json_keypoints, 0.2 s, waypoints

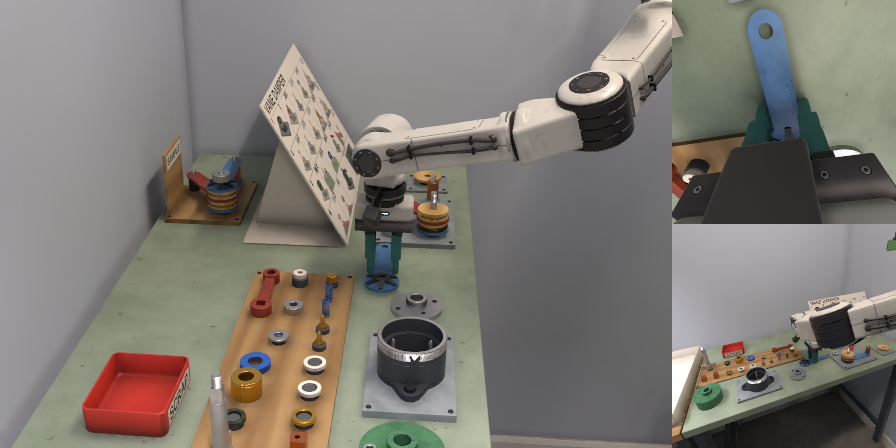R 738 320 878, 0 0 -100, -96 -27 0, 31. Base. Camera 326 1598 1603, 33 -84 -44, -93 -36 0
{"arm": {"points": [737.8, 319.8, 998.0, 762.7, 326.6, 878.1, 713.8, 312.8, 877.9]}, "base": [0.0, 0.0, 0.000]}

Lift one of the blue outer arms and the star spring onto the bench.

{"arm": {"points": [737.9, 319.7, 993.6, 748.7, 322.7, 873.6, 728.2, 316.9, 873.6]}}
